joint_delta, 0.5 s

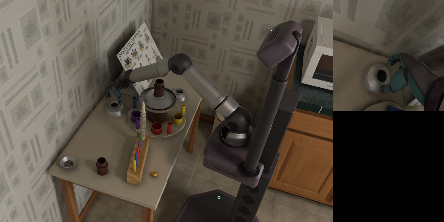R joints 7 64 -1 63 -4 17 7, 768 -80 74, 0 0 -100, 98 -18 0, 75, tips 15 2 124, 24 92 125, 6 92 125, -10 40 66, -22 39 59. Torso joints 679. Base. Camera -117 1192 1398, 30 -68 -67, -89 -46 7

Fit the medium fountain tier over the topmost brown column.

R499510498498500490502501t500500500i500500500m500500500r500500500l500500500 B500500500
